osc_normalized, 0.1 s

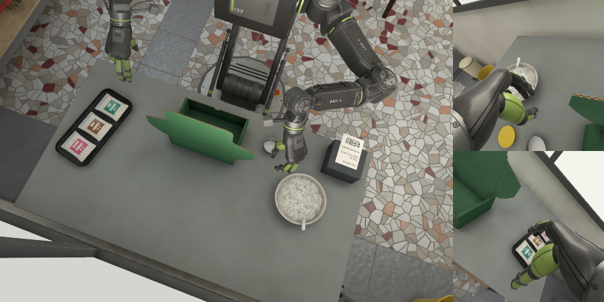R 420 -308 194, 1 1 -100, 99 17 1, 96, tips 15 -12 123, 24 105 124, 6 106 125, -10 40 66, -21 39 60. L 555 245 145, 19 -26 -95, -71 -70 5, 24, tips 15 -26 124, 24 -65 125, 6 -66 125, -10 -40 66, -21 -39 60. Base. Camera 893 154 1134, -30 -7 -95, -34 94 4

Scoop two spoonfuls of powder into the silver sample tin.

[0.000, 0.000, 0.000, 0.000, 0.000, 0.000, -1.00, 0.000, 0.000, 0.000, 0.000, 0.000, 0.000, 0.000, 0.000, 0.000, 0.000, 0.000, 0.000, 0.000, 0.000, 0.000, 0.074, 0.092, -0.021, -0.042, -0.012, 0.093, 0.66, 0.000, 0.000, 0.000, 0.000, 0.000, 0.000, 0.000, 0.000, 0.000, 0.000, 0.000, 0.000, 0.000, 0.000, 0.000, 0.000, 0.000, 0.000]
